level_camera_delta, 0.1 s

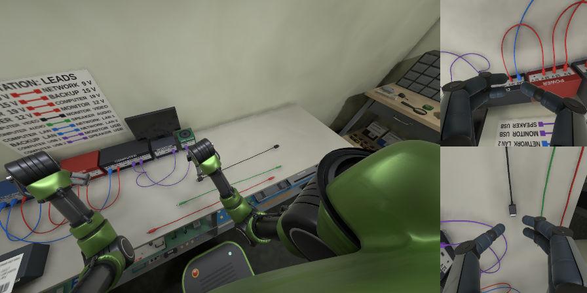R -102 641 385, -4 100 -3, 45 -1 -90, 29, tips 0 -23 145, 12 22 146, -12 23 147. L -564 556 274, 0 95 30, -100 0 -2, 19, tips 0 19 129, 12 -17 130, -12 -18 131. Base. Head -24 50. Camera 1601, 1 77 64, 100 -1 0

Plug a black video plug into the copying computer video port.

R505500502500500501501t500500500i500500500m500500500 L505498502500500501499t500501500i500499500m500500500 B500498499
